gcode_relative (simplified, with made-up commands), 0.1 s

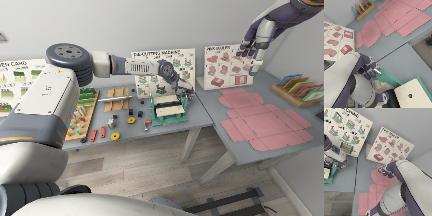R 481 -137 404, 0 0 -100, 100 0 0, 96, tips 15 -12 123, 21 106 124, 4 106 125, -13 107 122, -28 104 102. L 622 4 109, 1 -8 -100, -45 89 -8, 42, tips 15 -18 124, 21 -76 126, 4 -75 125, -12 -76 122, -28 -78 109. Base. Camera 128 18 539, 67 16 -72, 23 -97 0

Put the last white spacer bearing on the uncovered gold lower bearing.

T2 G91 G1 X-1.5 Y1.8 Z19.7 A0.0 B0.0 C0.0 S42.7
